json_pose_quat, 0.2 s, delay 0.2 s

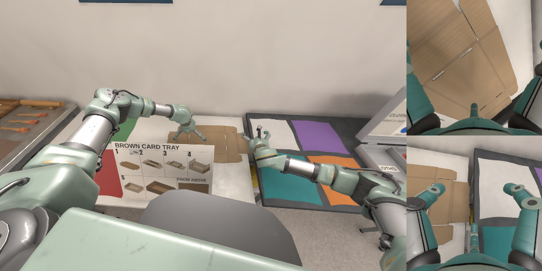R 608 -162 921, 83 2 -55, -15 -96 -25, 116, tips 0 -66 147, 57 33 147, -57 33 147. L 640 211 863, 37 -1 -93, 92 13 36, 142, tips 0 109 127, 95 -55 129, -95 -55 129. Base. Head 12 50. Camera 103 16 1505, 63 13 -77, 21 -98 0
{"right": {"position": [0.608, -0.162, 0.921], "rotation": [0.078, -0.872, 0.127, -0.467], "gripper": 0.116, "thumb": [0.000, -0.066, 0.147], "index": [0.057, 0.033, 0.147], "middle": [-0.057, 0.033, 0.147]}, "left": {"position": [0.640, 0.211, 0.863], "rotation": [0.143, 0.649, 0.737, 0.119], "gripper": 0.142, "thumb": [0.000, 0.109, 0.127], "index": [0.095, -0.055, 0.129], "middle": [-0.095, -0.055, 0.129]}, "base": [0.000, 0.000, 0.000], "head": [0.208, 0.873]}

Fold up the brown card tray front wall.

{"right": {"position": [0.602, -0.156, 0.911], "rotation": [0.068, -0.884, 0.131, -0.444], "thumb": [0.000, -0.067, 0.147], "index": [0.058, 0.033, 0.147]}, "left": {"position": [0.635, 0.235, 0.856], "rotation": [0.174, 0.636, 0.746, 0.092], "thumb": [0.000, 0.110, 0.127]}, "base": [0.000, 0.000, -0.001], "head": [0.206, 0.872]}
